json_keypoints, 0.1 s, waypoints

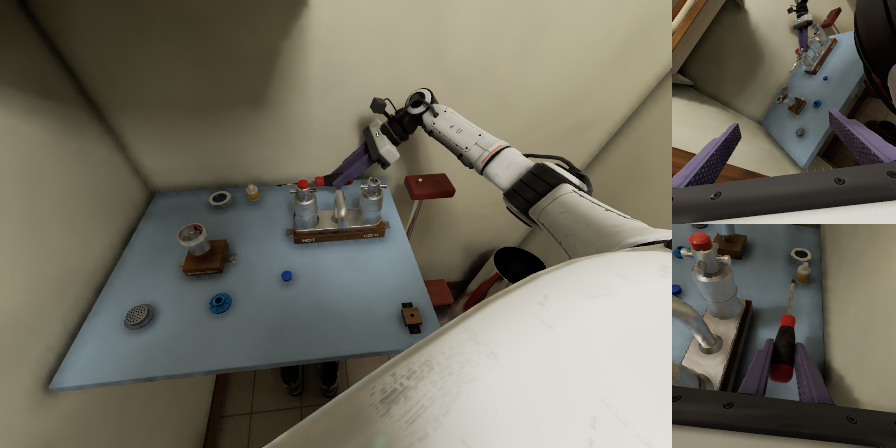R 609 -316 73, 29 66 -69, 91 -41 0, 30. L 205 315 331, 70 -60 -38, -68 -42 -60, 128. Base. Head -30 48. Camera 139 -39 498, 58 -33 -74, -50 -87 0
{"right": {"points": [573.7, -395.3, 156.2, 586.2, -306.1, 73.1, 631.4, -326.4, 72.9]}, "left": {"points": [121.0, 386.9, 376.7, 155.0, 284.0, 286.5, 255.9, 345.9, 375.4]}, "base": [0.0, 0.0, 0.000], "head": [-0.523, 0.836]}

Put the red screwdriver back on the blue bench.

{"right": {"points": [574.8, -396.6, 137.9, 588.5, -307.8, 55.3, 629.9, -326.0, 54.9]}, "left": {"points": [121.0, 387.0, 376.7, 154.7, 284.1, 286.4, 255.9, 346.0, 375.0]}, "base": [0.0, -0.2, -0.001]}
